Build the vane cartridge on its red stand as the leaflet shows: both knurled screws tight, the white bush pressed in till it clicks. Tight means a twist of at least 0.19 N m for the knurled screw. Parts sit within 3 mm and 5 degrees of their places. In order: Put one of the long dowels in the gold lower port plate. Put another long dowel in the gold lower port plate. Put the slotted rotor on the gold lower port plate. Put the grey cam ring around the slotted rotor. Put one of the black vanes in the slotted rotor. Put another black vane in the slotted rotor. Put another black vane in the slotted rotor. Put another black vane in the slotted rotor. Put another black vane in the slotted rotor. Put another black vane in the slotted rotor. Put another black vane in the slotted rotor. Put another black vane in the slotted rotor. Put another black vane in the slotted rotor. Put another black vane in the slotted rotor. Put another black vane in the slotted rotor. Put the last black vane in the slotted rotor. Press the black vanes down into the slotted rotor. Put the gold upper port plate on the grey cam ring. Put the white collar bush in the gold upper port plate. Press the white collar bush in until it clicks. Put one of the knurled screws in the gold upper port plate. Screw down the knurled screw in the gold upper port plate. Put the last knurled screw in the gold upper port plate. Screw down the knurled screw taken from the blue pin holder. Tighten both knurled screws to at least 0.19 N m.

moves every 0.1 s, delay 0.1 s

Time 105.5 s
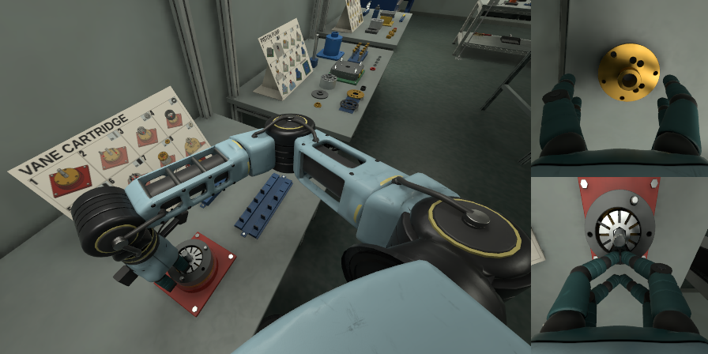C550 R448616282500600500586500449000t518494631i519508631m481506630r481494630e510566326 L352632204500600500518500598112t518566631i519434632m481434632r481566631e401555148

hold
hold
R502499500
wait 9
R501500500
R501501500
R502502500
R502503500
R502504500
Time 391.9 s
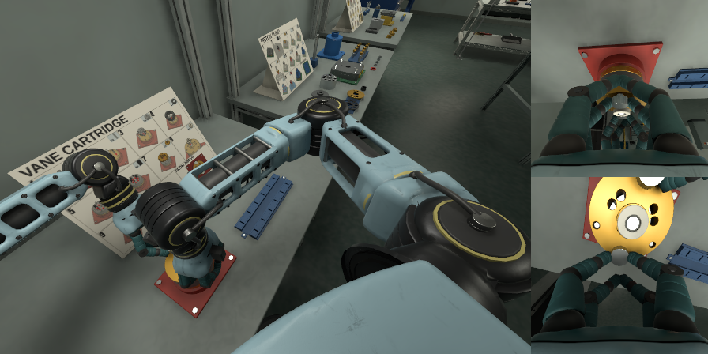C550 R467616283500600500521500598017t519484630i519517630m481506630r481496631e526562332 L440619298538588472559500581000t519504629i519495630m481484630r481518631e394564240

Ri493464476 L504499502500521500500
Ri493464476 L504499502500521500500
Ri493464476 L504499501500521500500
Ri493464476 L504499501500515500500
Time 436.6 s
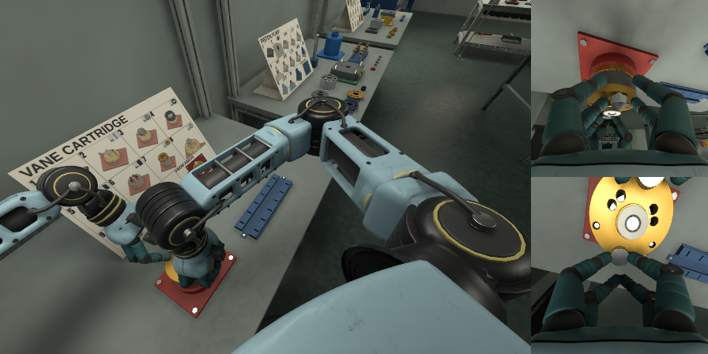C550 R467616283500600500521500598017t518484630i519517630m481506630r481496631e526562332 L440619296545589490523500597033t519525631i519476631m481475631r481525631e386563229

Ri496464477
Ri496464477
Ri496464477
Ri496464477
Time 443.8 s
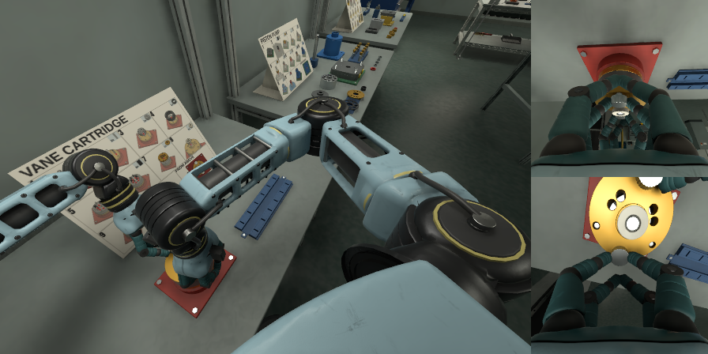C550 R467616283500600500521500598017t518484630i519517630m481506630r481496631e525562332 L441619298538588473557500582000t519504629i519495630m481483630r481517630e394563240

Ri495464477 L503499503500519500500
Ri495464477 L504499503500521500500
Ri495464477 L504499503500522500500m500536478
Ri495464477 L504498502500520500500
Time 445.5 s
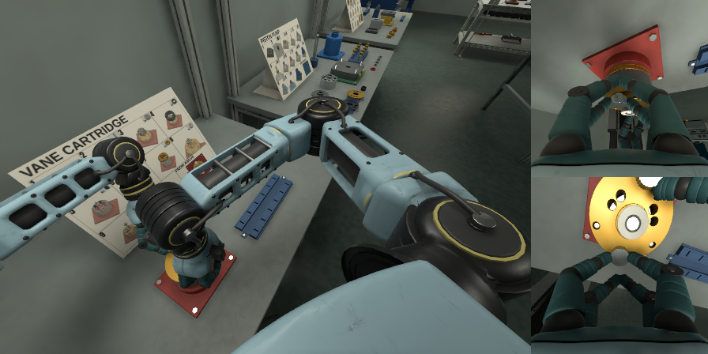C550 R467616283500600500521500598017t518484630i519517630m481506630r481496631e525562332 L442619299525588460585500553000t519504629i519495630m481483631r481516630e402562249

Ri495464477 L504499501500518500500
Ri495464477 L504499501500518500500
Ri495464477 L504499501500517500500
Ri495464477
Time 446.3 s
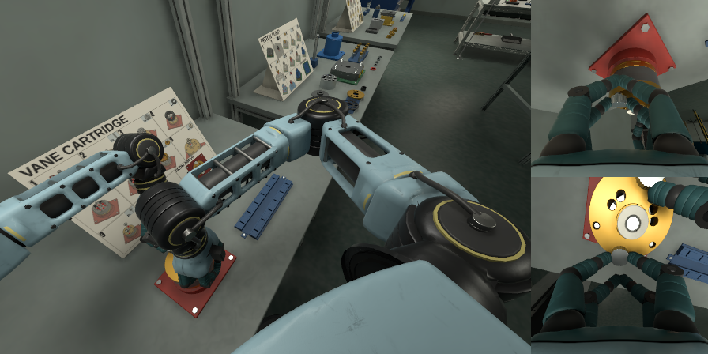C550 R467616283500600500521500598017t518484630i519517630m481506630r481496631e525562332 L443619300513588455596500527000t519504629i519495630m481483631r481516630e408561254

Ri495464477
Ri495464477
Ri495464477
Ri495464477 L501499500
Ri495464477 L501499499
Ri495464477
Ri495464477
Ri495464478
Ri495464478
Ri495464477
Ri495464477
Ri495464477
Ri495464477 Li500532476m500536479
Ri495464477 Lt500487492i500523484m500528485r500472485
Ri495464477 Lt500504499i500502496m500511496r500490496
Ri495464478 Lt500518501i500484500m500495500r500506500
Ri495464478 Lt500519502i500480502m500493501r500508501
Ri495464478 L500500499t500515502m500493501r500509501
Ri495464477 Lr500506501
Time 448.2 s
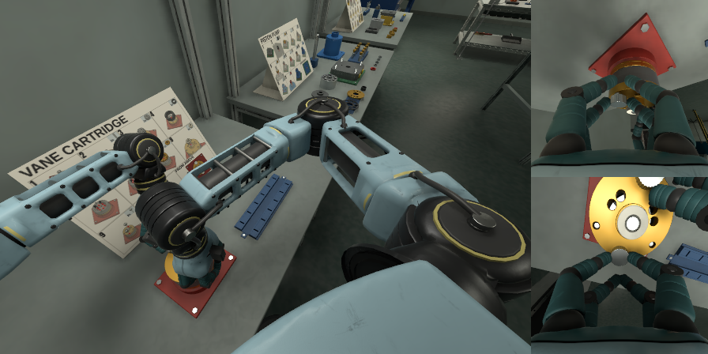C550 R467616283500600500521500598017t518484630i519517630m481506630r481496631e525562332 L443618300513588455596500527017t519518630i519486630m481479631r481520631e408561254

Ri495464478 Lm500498500r500502500
Ri495464478
Ri495464478 Lm500501500
Ri495464477
Ri495464477
Ri495464478
Ri495464478
Ri495464478
Ri495464477
Ri495464477
Rt501524489i495464478
Ri495464478
Ri495464478
Ri495464477
Ri495464477 L499499498500493500500
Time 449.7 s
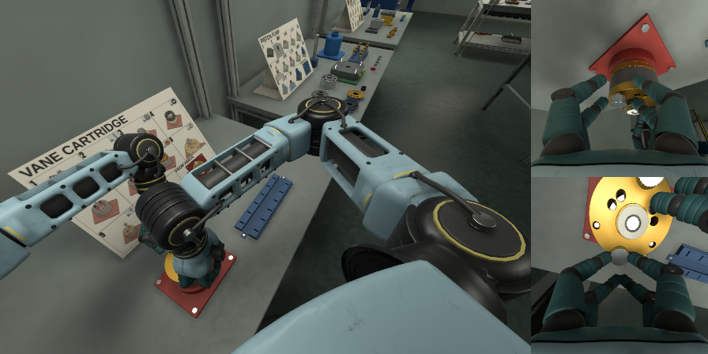C550 R467616283500600500521500598017t519484630i519517630m481506630r481496631e525562332 L443619300513588455596500527033t519524631i519475631m481476632r481525631e408561254

Ri495464477 L496499497500477500500
Ri495464478 L494498496501462500500
Ri495464478 L492499495501453500500
Ri495464478 L492499493500451500500
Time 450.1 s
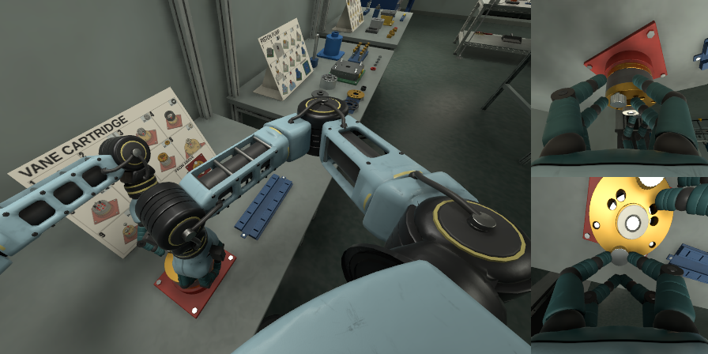C550 R467616283500600500521500598017t519484630i519517630m481506630r481496631e525562332 L442619299521588458589500546033t519525631i519475631m481476632r481525631e403562251

Ri495464477 L493499492500450500500
Ri495464477 L494499491499450499500
Ri495464478 L496499490500450499500
Ri495464478 L497499489500450499500
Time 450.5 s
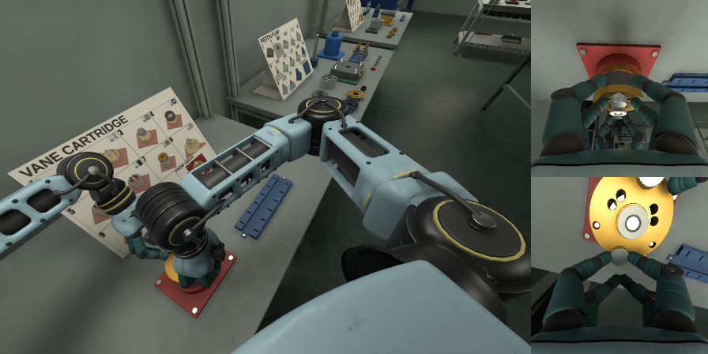C550 R467616283500600500521500598017t519484630i519517630m481506630r481496631e525562332 L440618298540589478549500587033t519525631i519475631m481476632r481525631e392564238

Ri495464478 L499500489500450499500
Ri495464477 L500499490500458499500
Ri495464477 L501499493499473499500
Ri495464477
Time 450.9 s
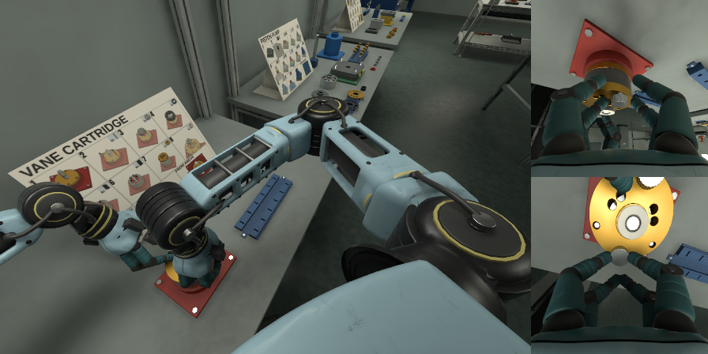C550 R467616284500600500521500598017t519484630i519517630m481506630r481496631e526562332 L440618295546589505490499599033t519525631i519475631m481476632r481525631e384564223

Ri495464477
Ri495464477
Ri495464478
Ri495464478
Ri495464477
Ri495464477
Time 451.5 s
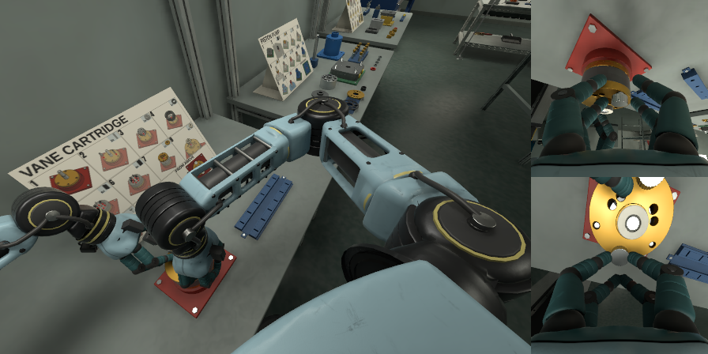C550 R467616284500600500521500598017t519484630i519517630m481506630r481496631e525562332 L440618294546588507484500599033t519525631i519475631m481476632r481525631e383564221

Ri495464478
Ri495464478
Ri495464478
Ri495464477 Lt500495500i500505500m500506500r500495500
Ri495464477
Ri495464478 L499500499501500500500t500495500i500506500m500506500r500495500
Ri495464478 Lt500495500i500506500m500506500r500495500
Ri495464478 Lt500495500i500506500m500503500r500495500
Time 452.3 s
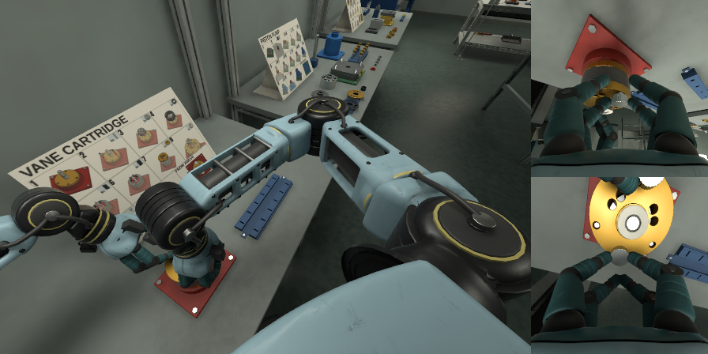C550 R467616283500600500521500598017t519484630i519517630m481506630r481496631e525562332 L440618294546588508484500599023t519519631i519480631m481481632r481520631e383564221

Ri495464477 Lt500495500i500506500m500501499r500499500
Ri495464477 Lt500495500i500506500
Ri495464478 Lt500495500i500506500r500500499
Ri495464478 Lt500495500i500506500
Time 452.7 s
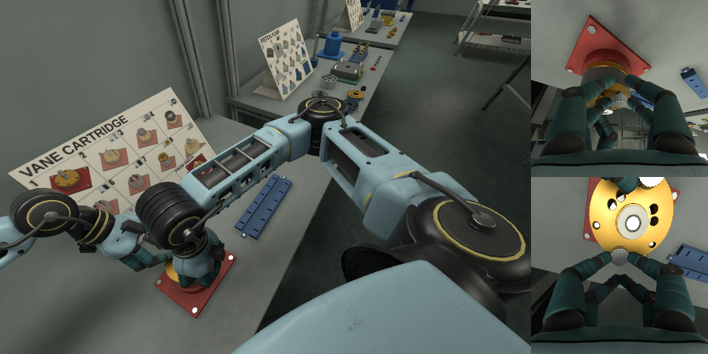C550 R467616284500600500521500598017t519484630i519517630m481506630r481496631e525562332 L439618294546588508484500599010t519513631i519487631m481481632r481520632e383564220

Ri496464478 Lt500495500i500506500
Ri496464477 Lt500495500i500506500m500501500
Ri496464477 Lt500495500
Ri496464478 Lt500498499i500504498m500505499r500495499
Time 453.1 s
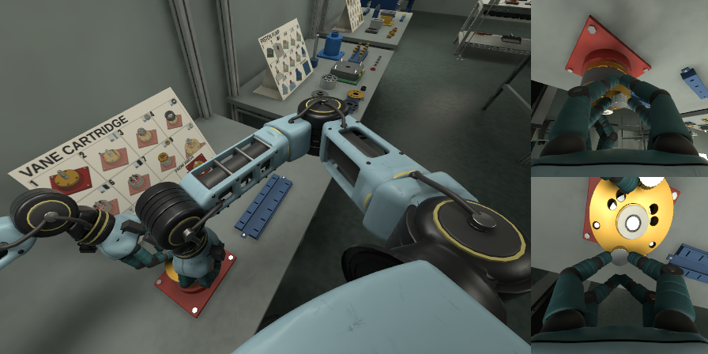C550 R467616284500600500521500598017t519484630i519517630m481506630r481496631e525562332 L439618294546588508484500599000t519507631i519493632m481480631r481520631e383564220

Ri496464478 Lt500491494i500515491m500517493r500483494
Ri496464478 Lt500483489i500527481m500530485r500471486
Ri496464478 Lt500477485i500534474m500538477r500463478
Ri496464478
Ri496464478 Lt500479487i500532475m500536478
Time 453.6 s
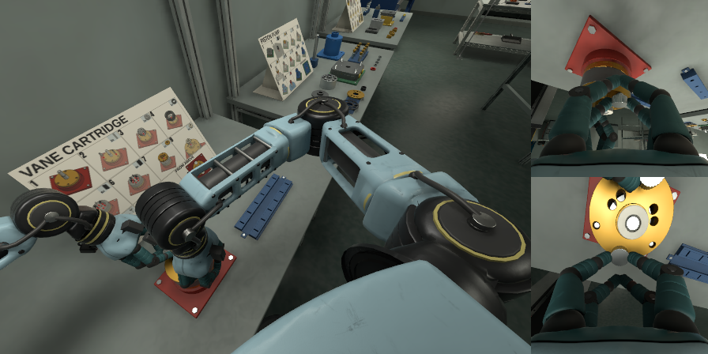C550 R467616284500600500521500598017t519484630i519517630m481506630r481496631e525562332 L440619294546588508484500599000t519505629i519496630m481483631r481517630e383564220

Ri496464478
Ri496464478
Ri496464478
Ri496464478
Ri496464478
Ri496464478
Ri496464478
Ri496464478
Ri496464478
Ri496464478 L500499500500504500500
Ri496464478 L500499502500511500500
Ri496464478 L500499503500517500500
Ri496464477 L500499504500521500500
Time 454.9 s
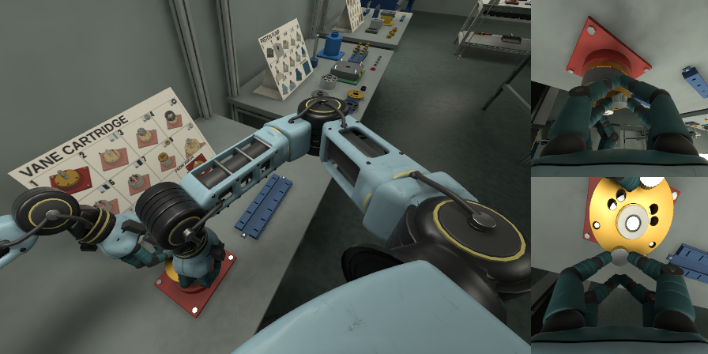C550 R467616284500600500521500598017t519484630i519517630m481506630r481496631e525562332 L440619295546588506488500599000t519505629i519496630m481483631r481517630e383564222

Ri496464478 L501499504500521500500r500465479
Ri496464478 L501499504500521500500
Ri496464478 L501498503500517500500
Ri496464478
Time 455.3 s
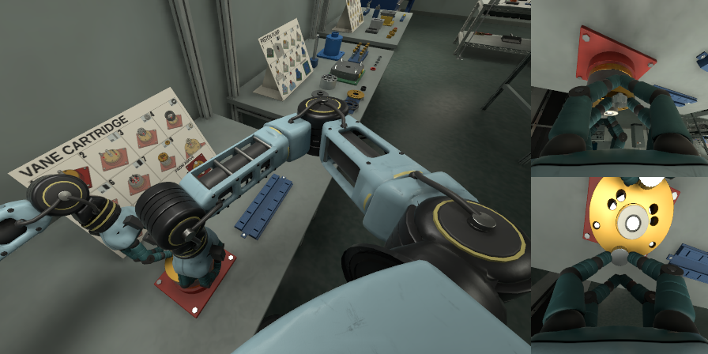C550 R467616284500600500521500598017t519484630i519517630m481506630r481496631e525562332 L440619296547588494512500599000t519505629i519496630m481483631r481517630e386565228

Ri496464478
Ri496464478 L500499499501501500500
Ri496464478
Ri496464478
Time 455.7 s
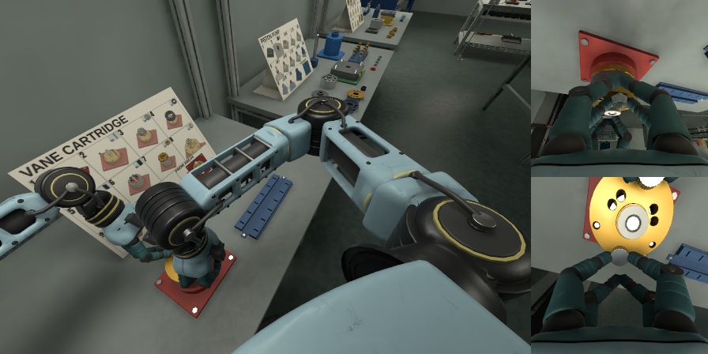C550 R467616283500600500521500598017t519484630i519517630m481506630r481496631e525562332 L440619296546588490521500598000t519505629i519496630m481483631r481517630e387565230

Ri496464478
Ri496464478
Ri496464478
Ri496464478
Ri497464478 L501499501500505500500
Ri497464478 L501499502500512500500
Ri497464478 L502499503500518500500
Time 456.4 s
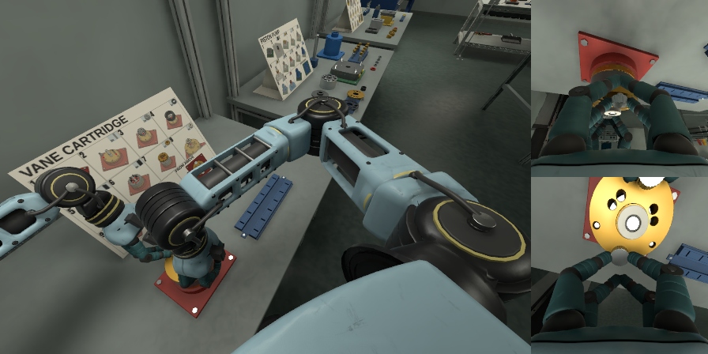C550 R467616284500600500521500598017t519484630i519517630m481506630r481496631e525562332 L440619296546588489524500597000t519505629i519496630m481483631r481517630e387565230

Ri497464477 L502499504500521500500
Ri497464478 L502499504500521500500
Ri497464478 L502499503500521500500
Ri497464478 L502499502500516500500
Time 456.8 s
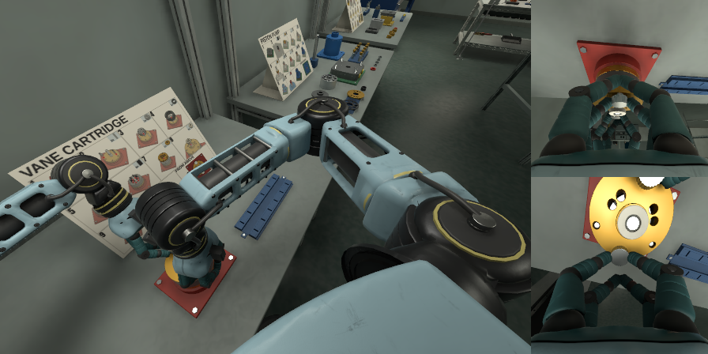C550 R467616284500600500521500598017t519484630i519517630m481506630r481496631e525562332 L440619297542588478546500589000t519505629i519496630m481483631r481517630e391565236

Ri497464478
Ri497464478
Ri497464478
Ri497464478
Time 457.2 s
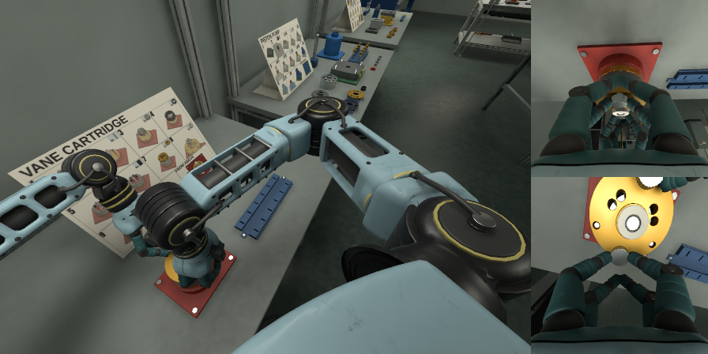C550 R467616283500600500521500598017t519484630i519517630m481506630r481496631e525562332 L440619298539588474556500583000t519505629i519496630m481483631r481517630e393565240

Ri497464478
Ri497464478
Ri497464478
Ri497464478
Ri497464478 L501498500500501500500
Ri497464478 L501499500500505500500
Ri497464478 L502499501500512500500
Ri497464478 L503499502500517500500
Ri497464478 L503499503500520500500
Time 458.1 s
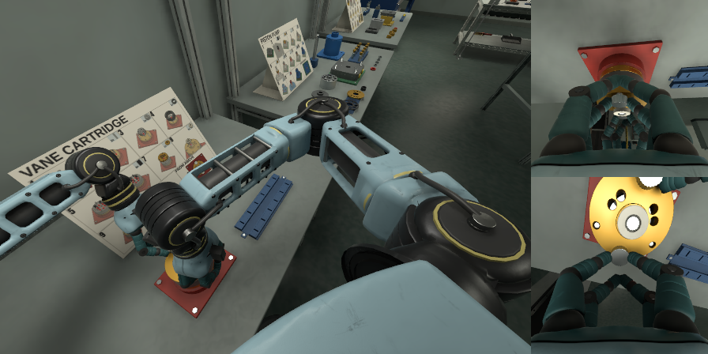C550 R467616283500600500521500598017t519484630i519517630m481506630r481496631e525562332 L441619298537588471562500578000t519505629i519496630m481483631r481517630e394564241

Ri497464478 L504499503500521500500
Ri497464478 L504498503501522500500
Ri497464478 L503498502501518500500
Ri497464478
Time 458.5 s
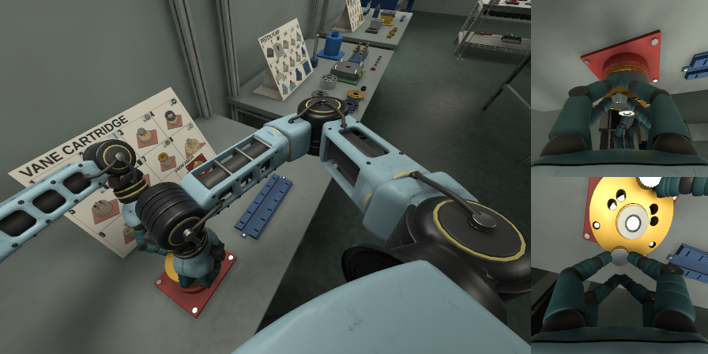C550 R467616283500600500521500598017t519484630i519517630m481506630r481496631e525562332 L441619299529588463579500561000t519505629i519496630m481483631r481517630e399564247

Ri497464478
Ri497464478
Ri497464478
Ri497464478
Ri497464478
Ri497464478
Ri497464478
Ri497464478
Ri497464478 L501499500500504500500
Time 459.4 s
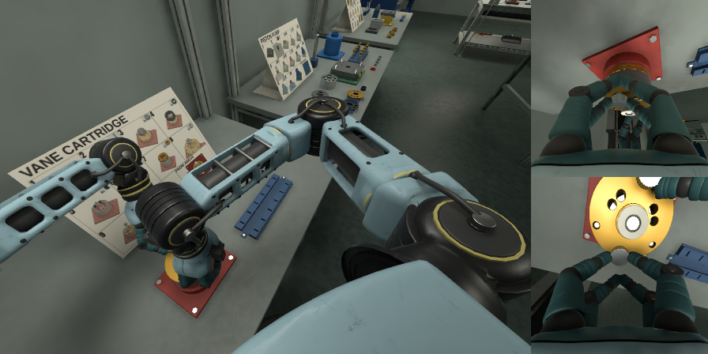C550 R467616283500600500521500598017t519484630i519517630m481506630r481496631e525562332 L442619299526588462583499556000t519505629i519496630m481483631r481517630e401563248

Ri497464478 L503499501500510500500
Ri498464478 L504499501500515500500
Ri498464478 L504499501500518500500
Ri498464478 L504499501500518500500
